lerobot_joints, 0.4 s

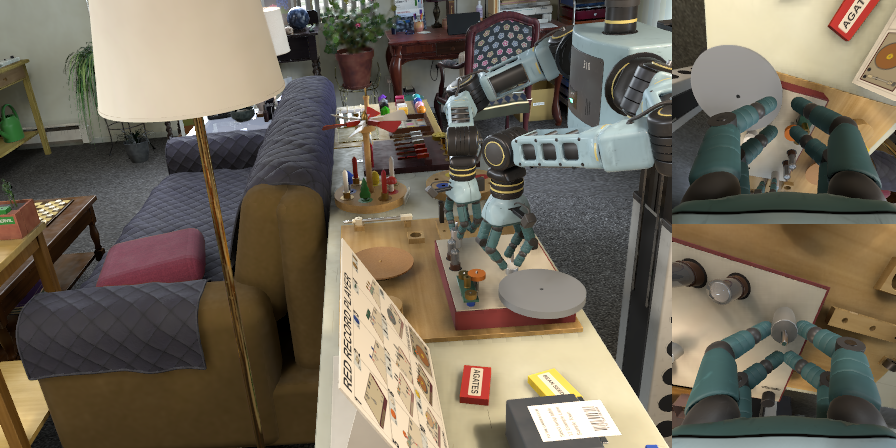R joints 65 22 -90 105 -114 87 -23, 375 -15 103, 0 0 -100, 28 -96 0, 22, tips 18 -19 131, 19 19 131, -19 7 127, -19 -7 128. L joints 110 80 -124 134 -97 77 69, 340 276 179, -1 -2 -100, 96 27 -1, 14, tips 18 15 131, 19 -15 131, -19 -15 131, -19 14 131. Torso joints 753. Base. Camera 589 1355 772, 6 -91 -42, -100 -2 -10
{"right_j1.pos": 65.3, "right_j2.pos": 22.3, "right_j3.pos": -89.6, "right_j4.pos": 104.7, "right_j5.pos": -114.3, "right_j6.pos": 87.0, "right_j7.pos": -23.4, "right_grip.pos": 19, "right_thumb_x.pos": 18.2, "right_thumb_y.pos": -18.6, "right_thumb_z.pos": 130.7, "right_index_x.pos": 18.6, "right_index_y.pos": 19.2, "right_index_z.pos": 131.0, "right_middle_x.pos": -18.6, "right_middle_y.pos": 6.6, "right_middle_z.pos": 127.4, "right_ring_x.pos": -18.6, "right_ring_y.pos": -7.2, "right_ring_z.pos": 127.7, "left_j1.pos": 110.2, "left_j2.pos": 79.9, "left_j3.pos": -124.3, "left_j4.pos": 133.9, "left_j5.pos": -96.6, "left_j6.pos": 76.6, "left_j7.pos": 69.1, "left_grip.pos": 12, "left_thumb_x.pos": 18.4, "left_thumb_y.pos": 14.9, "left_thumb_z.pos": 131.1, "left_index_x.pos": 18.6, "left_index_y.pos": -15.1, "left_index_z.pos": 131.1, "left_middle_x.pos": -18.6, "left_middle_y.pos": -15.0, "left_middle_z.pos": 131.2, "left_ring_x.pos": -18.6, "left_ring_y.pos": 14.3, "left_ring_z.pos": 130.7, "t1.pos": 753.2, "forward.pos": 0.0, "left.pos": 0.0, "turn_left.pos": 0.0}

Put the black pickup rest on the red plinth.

{"right_j1.pos": 62.8, "right_j2.pos": 20.5, "right_j3.pos": -87.2, "right_j4.pos": 103.5, "right_j5.pos": -116.3, "right_j6.pos": 89.1, "right_j7.pos": 0.4, "right_grip.pos": 6, "right_thumb_x.pos": 18.2, "right_thumb_y.pos": -12.2, "right_thumb_z.pos": 128.6, "right_index_x.pos": 18.6, "right_index_y.pos": 6.6, "right_index_z.pos": 126.9, "right_middle_x.pos": -18.6, "right_middle_y.pos": 7.4, "right_middle_z.pos": 127.2, "right_ring_x.pos": -18.6, "right_ring_y.pos": -8.3, "right_ring_z.pos": 127.8, "left_j1.pos": 110.2, "left_j2.pos": 80.0, "left_j3.pos": -124.3, "left_j4.pos": 134.0, "left_j5.pos": -96.7, "left_j6.pos": 76.6, "left_j7.pos": 69.1, "left_grip.pos": 12, "left_thumb_x.pos": 18.4, "left_thumb_y.pos": 15.2, "left_thumb_z.pos": 131.2, "left_index_x.pos": 18.6, "left_index_y.pos": -14.5, "left_index_z.pos": 130.4, "left_middle_x.pos": -18.6, "left_middle_y.pos": -14.1, "left_middle_z.pos": 130.6, "left_ring_x.pos": -18.6, "left_ring_y.pos": 14.3, "left_ring_z.pos": 130.7, "t1.pos": 753.2, "forward.pos": 0.0, "left.pos": 0.0, "turn_left.pos": 0.0}
